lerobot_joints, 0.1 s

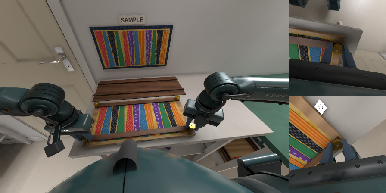R joints 96 70 -98 143 -91 87 -75, 279 -234 46, 0 0 -100, -54 -84 0, 26. L joints 112 56 -116 140 -87 77 76, 291 193 45, -1 0 -100, 8 100 0, 25. Torso joints 335. Base. Head -8 45. Camera 110 -11 415, 70 -10 -71, -14 -99 0
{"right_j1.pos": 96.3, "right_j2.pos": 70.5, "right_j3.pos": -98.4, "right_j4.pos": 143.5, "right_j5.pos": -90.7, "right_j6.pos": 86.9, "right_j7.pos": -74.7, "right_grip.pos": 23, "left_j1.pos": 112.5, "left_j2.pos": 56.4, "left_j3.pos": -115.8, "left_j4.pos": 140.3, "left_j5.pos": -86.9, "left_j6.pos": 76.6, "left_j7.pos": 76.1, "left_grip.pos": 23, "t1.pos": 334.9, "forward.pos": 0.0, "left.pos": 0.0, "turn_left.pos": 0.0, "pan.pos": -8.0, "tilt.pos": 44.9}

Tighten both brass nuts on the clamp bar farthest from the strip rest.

{"right_j1.pos": 96.8, "right_j2.pos": 70.5, "right_j3.pos": -99.1, "right_j4.pos": 143.2, "right_j5.pos": -90.6, "right_j6.pos": 86.6, "right_j7.pos": -45.1, "right_grip.pos": 12, "left_j1.pos": 112.6, "left_j2.pos": 56.5, "left_j3.pos": -115.9, "left_j4.pos": 140.2, "left_j5.pos": -87.2, "left_j6.pos": 76.0, "left_j7.pos": 46.0, "left_grip.pos": 12, "t1.pos": 335.0, "forward.pos": 0.1, "left.pos": -0.1, "turn_left.pos": 0.0, "pan.pos": -8.0, "tilt.pos": 44.9}
